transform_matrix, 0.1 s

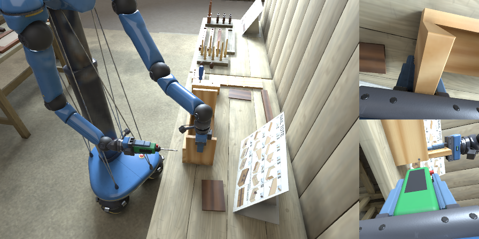R 441 -59 85, 84 54 0, 0 0 100, 46. L 658 78 127, 0 0 -100, -53 85 0, 20. Base. Camera 1033 -523 993, -46 55 -69, 77 64 -1
right matrix: -0.538 0.000 0.843 0.441 0.843 -0.003 0.538 -0.059 0.002 1.000 0.002 0.085; gripper: 0.046
left matrix: -0.846 -0.534 -0.004 0.658 -0.534 0.846 -0.002 0.078 0.004 0.000 -1.000 0.127; gripper: 0.020
base: 0.000 0.000 0.000

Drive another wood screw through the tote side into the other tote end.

right matrix: -0.538 -0.002 0.843 0.441 0.843 -0.003 0.538 -0.059 0.002 1.000 0.003 0.085; gripper: 0.036
left matrix: -0.846 -0.534 -0.004 0.659 -0.534 0.846 -0.002 0.078 0.005 0.001 -1.000 0.127; gripper: 0.040
